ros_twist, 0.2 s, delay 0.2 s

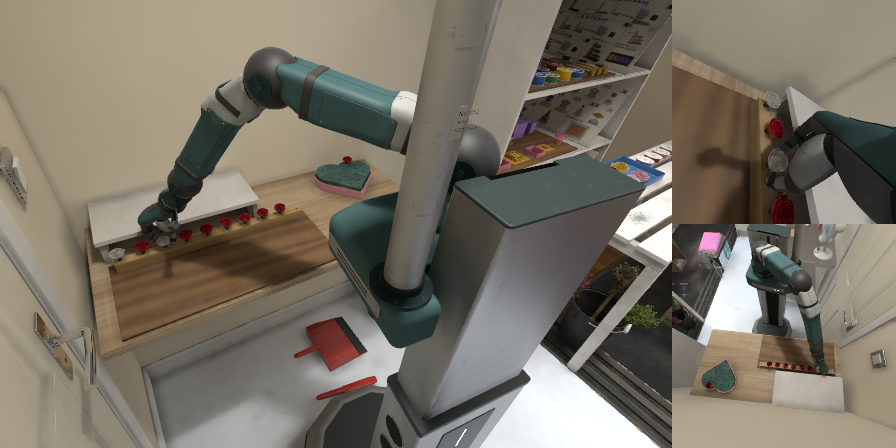R 531 498 68, 13 -9 -99, 53 85 0, 20, tips 15 23 125, 15 72 125, 6 44 74. Base. Camera -331 417 734, 70 -36 -61, -41 -91 6

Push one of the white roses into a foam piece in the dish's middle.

twist: {linear: {x: 0.000, y: 0.000, z: 0.040}, angular: {x: 0.00, y: 0.00, z: 0.00}}
gripper: {position: 0.017}
thumb: {thumb_x: 0.000, thumb_y: 0.006, thumb_z: -0.001}
index: {index_x: 0.000, index_y: 0.000, index_z: 0.000}
middle: {middle_x: 0.000, middle_y: 0.000, middle_z: -0.008}
cmd_vel: {linear: {x: 0.000, y: 0.000}, angular: {z: 0.00}}
